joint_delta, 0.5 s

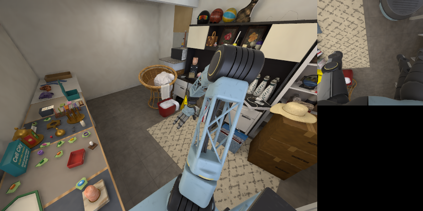R joints 60 26 20 112 -12 44 -123, 490 -410 219, 0 0 -100, 0 100 0, 152, tips 0 -93 176, 30 125 157, 0 90 178, -30 125 157. Torso joints 526. Base. Camera 16 159 894, 71 -41 -58, -50 -87 0

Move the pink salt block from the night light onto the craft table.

R479476500541508482544492t500509500i500500500m500492500r500500500 B500500500
